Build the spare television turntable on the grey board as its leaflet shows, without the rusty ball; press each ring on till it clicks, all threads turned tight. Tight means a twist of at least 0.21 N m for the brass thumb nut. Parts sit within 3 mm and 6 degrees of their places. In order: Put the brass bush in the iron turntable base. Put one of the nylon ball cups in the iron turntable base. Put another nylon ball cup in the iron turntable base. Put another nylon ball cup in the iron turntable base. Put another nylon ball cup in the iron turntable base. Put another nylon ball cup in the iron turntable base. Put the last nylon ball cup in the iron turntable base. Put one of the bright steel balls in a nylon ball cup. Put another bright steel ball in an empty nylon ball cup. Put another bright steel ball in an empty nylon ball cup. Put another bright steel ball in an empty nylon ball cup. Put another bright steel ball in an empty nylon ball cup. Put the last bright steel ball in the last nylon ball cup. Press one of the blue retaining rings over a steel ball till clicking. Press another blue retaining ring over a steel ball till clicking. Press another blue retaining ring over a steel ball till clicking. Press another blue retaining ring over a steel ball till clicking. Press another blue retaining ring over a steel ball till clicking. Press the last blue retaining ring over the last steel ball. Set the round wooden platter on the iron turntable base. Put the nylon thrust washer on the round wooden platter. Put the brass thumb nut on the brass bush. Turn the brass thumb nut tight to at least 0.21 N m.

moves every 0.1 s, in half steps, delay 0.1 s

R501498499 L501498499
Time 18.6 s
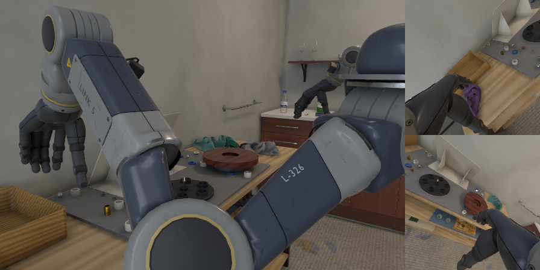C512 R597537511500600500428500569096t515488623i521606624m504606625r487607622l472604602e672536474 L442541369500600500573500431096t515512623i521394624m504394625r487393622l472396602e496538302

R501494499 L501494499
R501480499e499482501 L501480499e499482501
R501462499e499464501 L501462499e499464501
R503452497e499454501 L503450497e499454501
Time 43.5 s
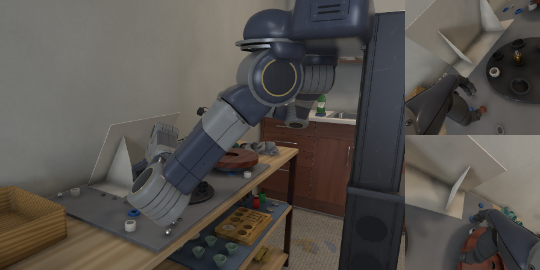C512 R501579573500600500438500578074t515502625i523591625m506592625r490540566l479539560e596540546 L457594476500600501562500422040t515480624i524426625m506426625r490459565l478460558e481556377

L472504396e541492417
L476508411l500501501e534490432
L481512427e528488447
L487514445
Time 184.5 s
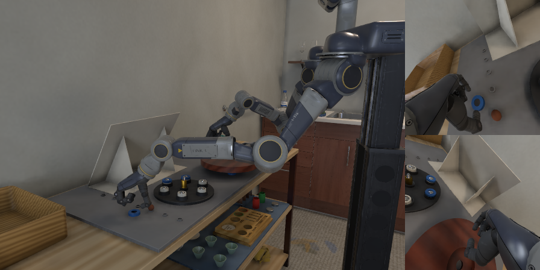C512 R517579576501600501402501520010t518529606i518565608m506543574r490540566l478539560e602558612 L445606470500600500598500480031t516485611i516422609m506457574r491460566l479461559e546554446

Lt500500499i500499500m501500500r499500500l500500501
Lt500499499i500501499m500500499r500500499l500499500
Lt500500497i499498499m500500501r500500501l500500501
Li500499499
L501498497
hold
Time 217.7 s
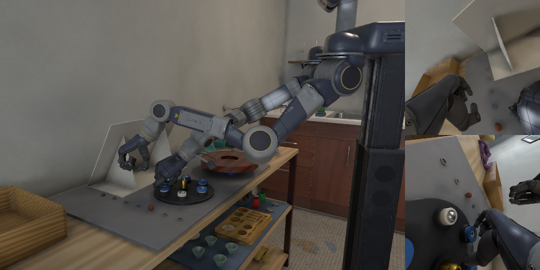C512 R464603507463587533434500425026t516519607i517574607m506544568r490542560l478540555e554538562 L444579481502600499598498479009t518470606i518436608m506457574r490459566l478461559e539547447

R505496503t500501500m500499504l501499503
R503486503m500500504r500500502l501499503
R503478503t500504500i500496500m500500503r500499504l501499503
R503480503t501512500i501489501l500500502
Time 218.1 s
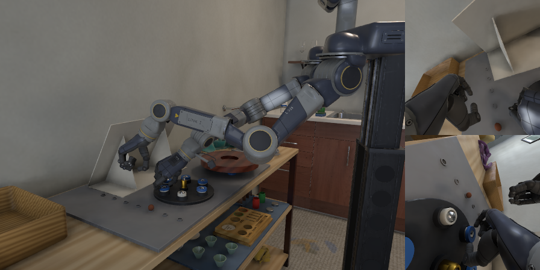C512 R464602507463587533434500425025t517519607i517574607m506543573r490542563l479539558e554538563 L444579481502600499598498479009t518470606i518436608m506457574r490459566l478461559e539547447

R503490503t500504500i500499500
Rt500502499i500498499m500500498r500500499l500500499
R503500501t500499500i500496500m500501500r500499500l501500500
R504502501t500501500i500495500m500500501
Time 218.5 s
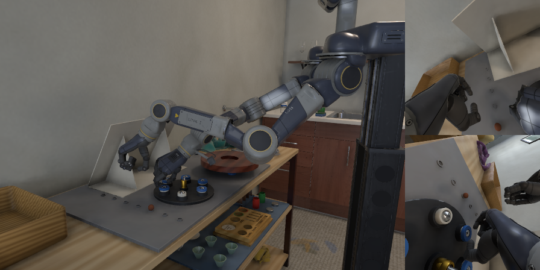C512 R464600507463587533434500425016t517526606i517569607m506543574r490541566l479539560e554537564 L444579481502600499598498479009t518470606i518436608m506457574r490459566l478461559e539547447

Rt501503500i501496500m500500501r500500501
R505502503t500504500i500498500
R503504503t500504500
R503510501t500501499i500497499
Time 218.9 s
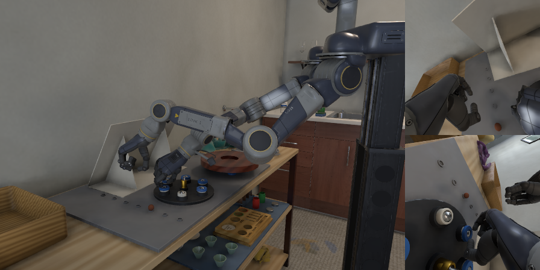C512 R464601507463587533434500425010t517529606i518564608m506544574r490540566l479539560e554537564 L444579481502600499598498479009t518470606i518436608m506457574r490459566l478461559e539547447

R504514501t501504498i501494498m500500497r500500497l500500498
R504518501t500499500i500499500m499500500r499500500l499500500
R506524504t500503500i500498500m500500499r500500499l500500499
R506524506t501505499i500497499m500500497r500500497l500500497
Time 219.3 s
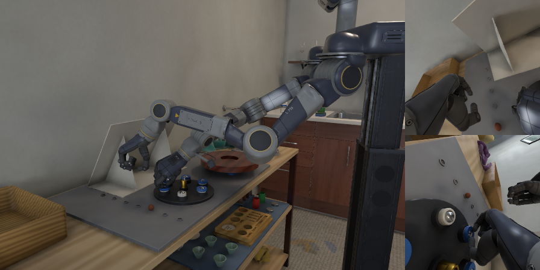C512 R463602507462587533434500425006t517531605i518560606m506543573r490540565l479539559e554538562 L444579481502600499598498479009t518470606i518436608m506457574r490459566l478461559e539547447

Rt501504500i500497500r500500497l501500497
R506522504t501501501i500499501m500500497r500500497l501501497
Ri500499502m500500497r500500497l501501498
Rt502498502m500500497l500501498
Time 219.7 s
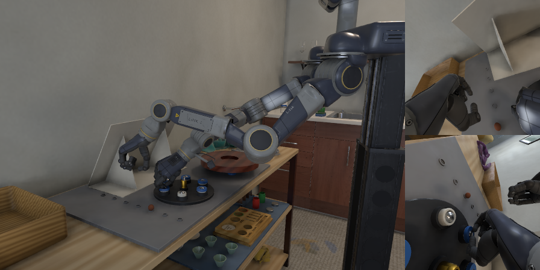C512 R463603507462587532434499425002t516534604i519560605m506543569r490540562l479539556e554538562 L444579481502600499598498479009t518470606i518436608m506457574r490459566l478461559e539547447

Ri500500502r500501499
Rm500500501l500500501
R508512506i499501502m500500502r500501501
R509500508t501497502i499503503m500499503r499500503l501499502
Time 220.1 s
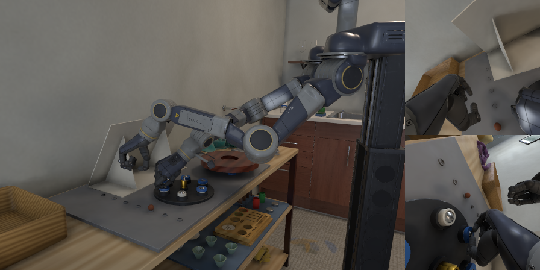C512 R463603507462587532434499425003t516533604i519559605m506543567r490541560l479540555e554538562 L444579481502600499598498479009t518470606i518436608m506457574r490459566l478461559e539547447

R507478508t501496502i499505502m500499504r500499505l500498503
R509454510i499505502m500499504r500499505
R527440531498500494500t500497500i499504500m500500502r500500502l500500502
R554444562498500488500t500498500i500502500m500501502r500500501e507502592
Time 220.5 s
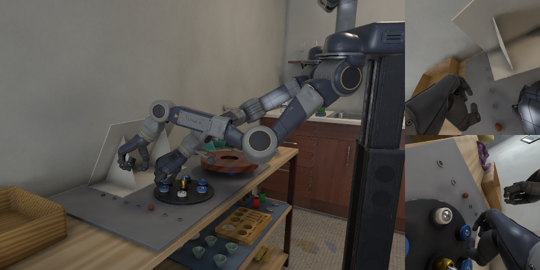C512 R464598507463587533434500425008t517530606i518564608m506542572r490540565l479538558e554537566 L444580480502600499598498480009t518470606i518436608m506457574r490459566l478461559e539547447

R572462586499500484500t500497500i500502500m500501502l500500501e522510606
R580480596498500482500l500500501e537518601
R582494597498500480500t500497500i500503500e547522594
R582498595497500478500i500502500e553520586
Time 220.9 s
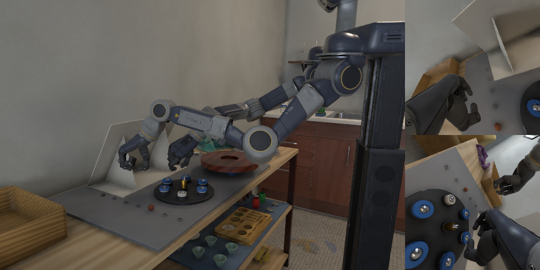C512 R478590524472591531434505425013t517527606i517567608m506543574r490540566l478539559e559540588 L444579481502600499598498479009t518470606i518436608m506457574r490459566l478461559e539547447

R584500597497500478500t499497500i499503500e560518579
R584500597498502480500e564516574
R582500597500502479500t499496500i499503500
R582500597499502477500t500498500
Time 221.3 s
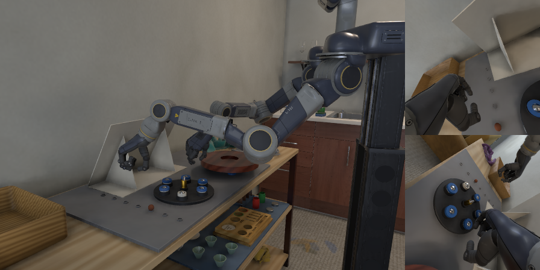C512 R496589544485595529435513425018t517524606i517570608m506543574r490540566l478539559e573545606 L444579481502600499598498479009t518470606i518436608m506457574r490459566l478461559e539547447

R582500597497502478500t500497500i500503500
R582502597498502480500e577504549
R582500595498502480500t500496500i500503499e576498545
R582500595500502479500t500498500e573496537
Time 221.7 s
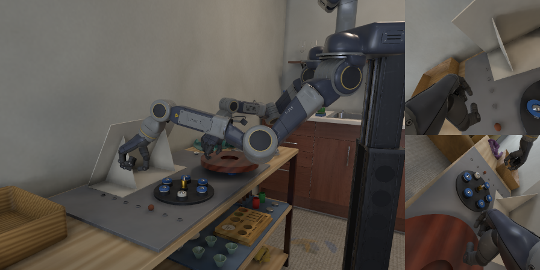C512 R514589565499596527437521425023t517521606i517573608m506543574r490540566l478539559e590547618 L444579481502600499598498479009t518470606i518436608m506457574r490459566l478461559e539547447

R577502588498502480500t499497501i499503500e569496530
R570502580498502482500
R558502567499502485500t500498500i500502500
R548502556500502487500t500499500i500501500
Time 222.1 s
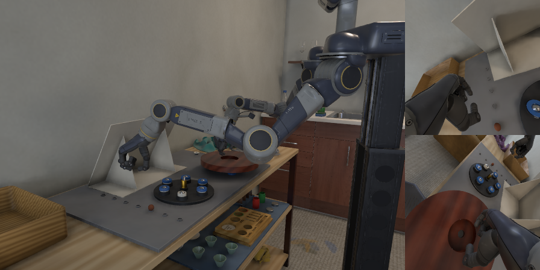C512 R531590585512596525439528426028t516517607i516577607m506543574r490540566l478539559e606547625 L444579481502600499598498479009t518470606i518436608m506457574r490459566l478461559e539547447

R537504543499502490500t500499500i500501500
R526504529499502492500
R516504516
hold
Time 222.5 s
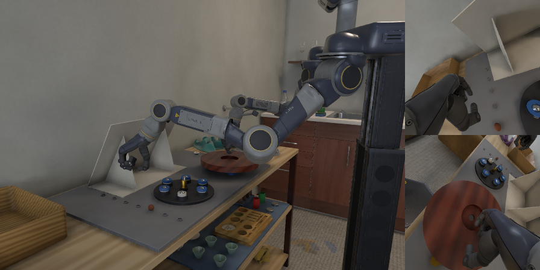C512 R539590594520595524440531426030t516516607i516578607m506543574r490540566l478539559e614547626 L444579481502600499598498479009t518470606i518436608m506457574r490459566l478461559e539547447

hold
hold
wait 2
R499498496
hold
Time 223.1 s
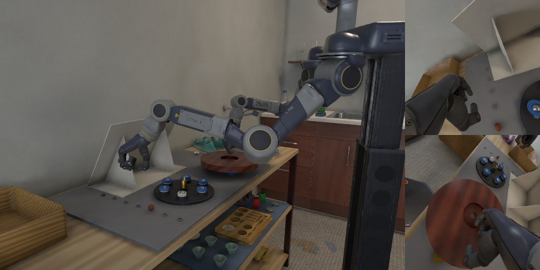C512 R540591595520595525440532427030t516516607i516578607m506543574r490540566l478539559e614547627 L444579481502600499598498479009t518470606i518436608m506457574r490459566l478461559e539547447

R501500497
hold
hold
R501516497
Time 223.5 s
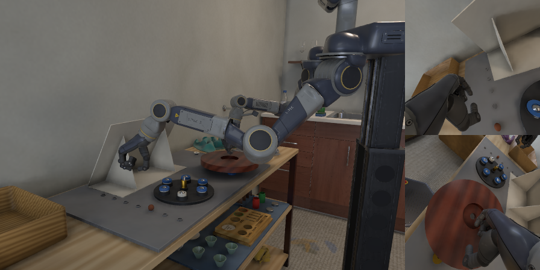C512 R539591595521595525440532427030t516516607i516578607m506543574r490540566l478539559e614547627 L444579481502600499598498479009t518470606i518436608m506457574r490459566l478461559e539547447

R499532496
R499532503
R503522510
R509512520e510496505
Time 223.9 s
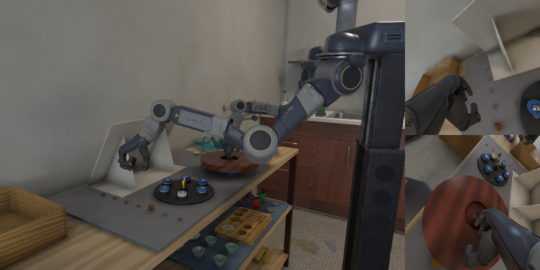C512 R539597595521595525440532427030t516516607i516578607m506543574r490540566l478539559e614549625 L444579481502600499598498479009t518470606i518436608m506457574r490459566l478461559e539547447

R512504530
R514498536
R514498536
R516500535
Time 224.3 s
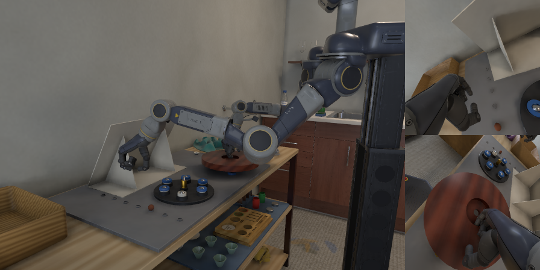C512 R541598601520595525440532427031t516516607i516579608m506543574r490540566l478539559e618548626 L444579481502600499598498480009t518470606i518436608m506457574r490459566l478461559e539547447

R515500533
R513498534
R513498534i500498500
R513498534
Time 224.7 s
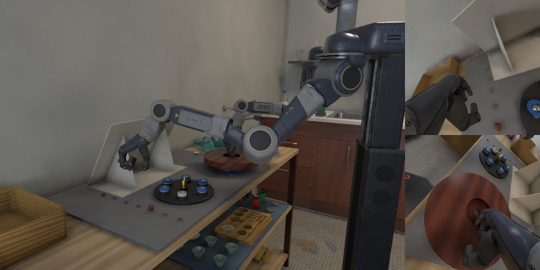C512 R544598609520595525440532427031t516516607i516579608m506543574r490540566l478539559e623547627 L444579481502600499598498479009t518470606i518436608m506457574r490459566l478461559e539547447

R513500534
R513500534
R515498533
R515498533e511488507
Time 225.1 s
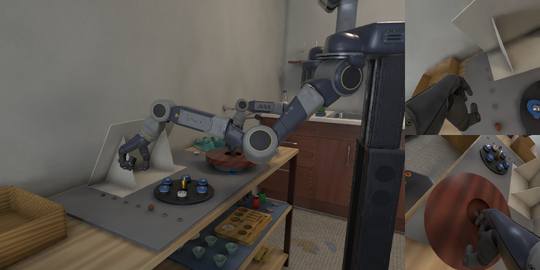C512 R546598616520595525440532427030t516516607i516579608m506543574r490540566l478539559e625547627 L444579481502600499598498479009t518470606i518436608m506457574r490459566l478461559e539547447

R515500533
R513500534i500498499
R511498528
R505490509
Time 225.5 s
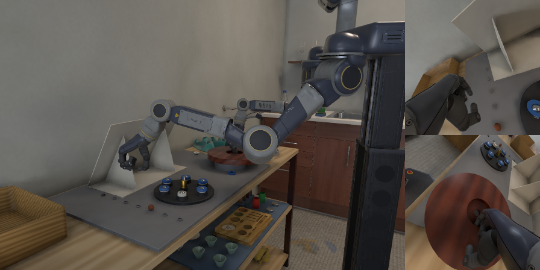C512 R549598624520595524440532427030t516516607i516578607m506543574r490540566l478539559e628545628 L444579481502600499598498479009t518470606i518436608m506457574r490459566l478461559e539547447

R499480490
R497470484
R499464490i500501500
R500468494i500501501
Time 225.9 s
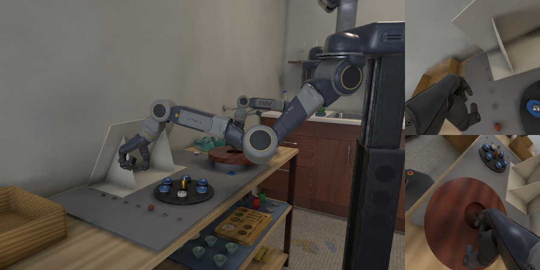C512 R548592622520595525440532427030t516516607i516577607m506543574r490540566l478539559e627543629 L444579481502600499598498479009t518470606i518436608m506457574r490459566l478461559e539547447

R501476496
hold
R501496497
hold
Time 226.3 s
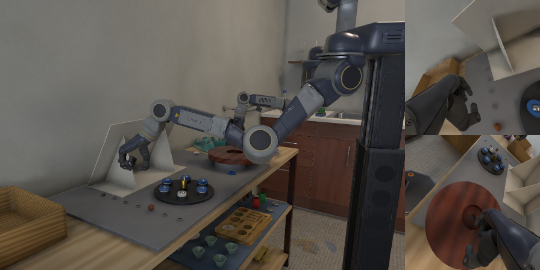C512 R548589622520595525440532427030t516516607i516578608m506543574r490540566l478539559e627542630 L444579481502600499598498479009t518470606i518436608m506457574r490459566l478461559e539547447

hold
L532498527504502499500t500502501i500499500
L561498558506504498500t500503501i500497500
L579500575508504499500
L586500583510504499500t499503500i499497500
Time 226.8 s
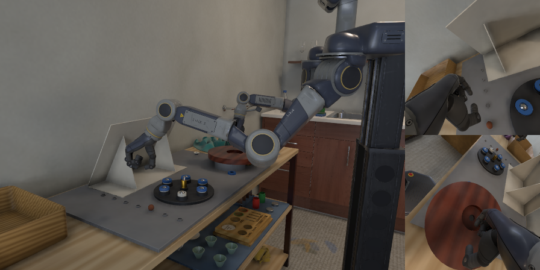C512 R548589621521595525440532427030t516516607i516578608m506543574r490540566l478539559e627542630 L450579487502600502598498478012t517472607i518434608m506457574r490459566l478461559e542551448

L589500587510504497500
L589500587510504497500t499503500i499497500e531530517
L589500587510506497500t500502500
L589500587511506496500t500503500i500497500
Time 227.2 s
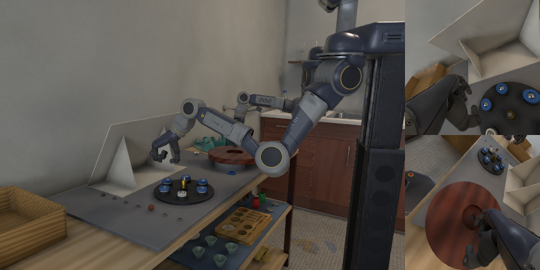C512 R548589622521595525440532427030t516516607i516578608m506543574r490540566l478539559e627542630 L472579509503599510597499475017t517476607i517430608m506457574r490459566l478461559e552561453

L591500586511506496500
L589498585510504497500t500503500i500498500
L589498587510504497500
L589500587510506497500t500503500i500497500
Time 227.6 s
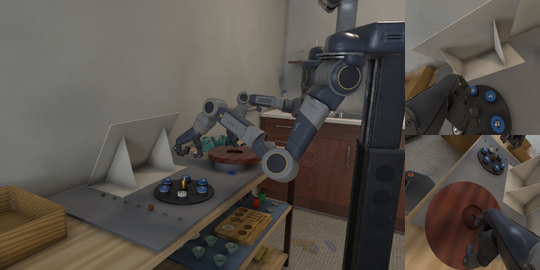C512 R548589622521595525440532427030t516516607i516578608m506543574r490540566l478539559e627542630 L491579529506598517596499471022t517479607i517428608m506457574r490459566l478461559e559566459

L589500585510506497500e512508523
L589500585511506496500t499502500i499497500e508504525
L589502585511506496500t499502500e507504529
L589506585510506497500t499502500i499498499e506502532
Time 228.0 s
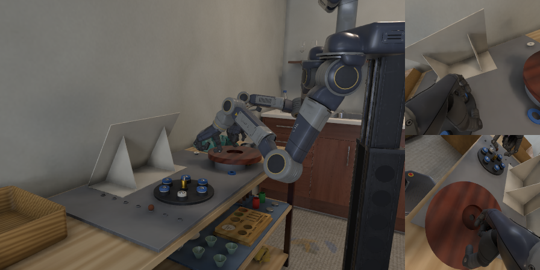C512 R548589622521595525440532427030t516516607i516578608m506543574r490540566l478539559e627542630 L511579548509597524594500467026t516481607i516424608m506457574r490459566l478461559e561568465

L582518578510504497500t500502500
L573536569510504497500t500502500i500498499
L558558555508504498500i500499500
L545574540506502498500
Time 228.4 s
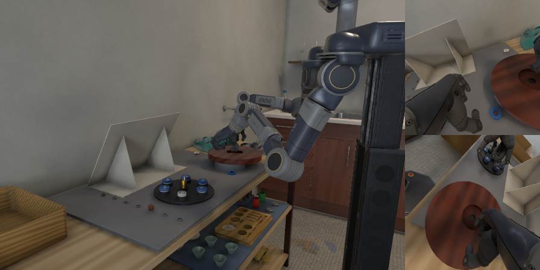C512 R548589622520595525440532427030t516516607i516578608m506543574r490540566l478539559e627542630 L526584564512595529593500464029t516484607i516422607m506457574r490459566l478461559e564569469

R501498497 L529578524
L517574513
L508562506
L506548500
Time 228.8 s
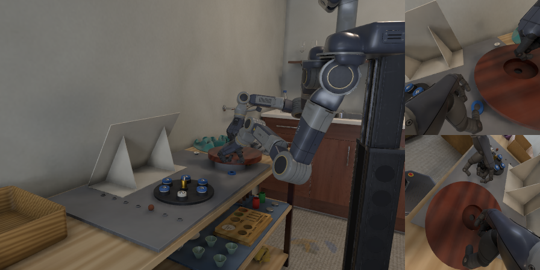C512 R548589622520595525440532427030t516516607i516578608m506543574r490540566l478539559e626542630 L533602571513594531593499463030t516484607i516422607m506457574r490459566l478461559e571572470

L501526497
hold
hold
hold
